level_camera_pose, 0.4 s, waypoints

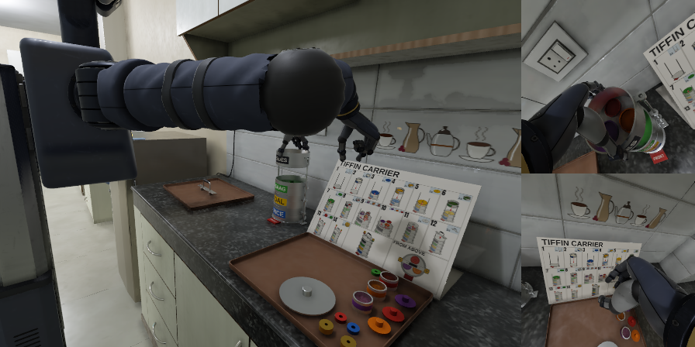R 245 108 686, -5 94 33, 99 0 14, 16, tips 15 25 124, 15 69 126, 6 43 74, -10 40 66, -21 39 60. L 134 158 1009, 6 100 5, -79 8 -61, 96, tips 17 23 117, 21 -117 118, 4 -116 120, -13 -112 119, -28 -108 100. Base. Camera 426, 1 23 97, 100 -4 0
R561527422495594533599500514016t500500500i500500500m500500500r500500500l500500500 L533539502506600505421508439096t500500500i500500500m500500500r500500500l500500500 B500500500

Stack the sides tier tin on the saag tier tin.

R561527421495594533599500514017i499500499l500500499 L534541502t495484505i498520506m501510502r502512504l500499500
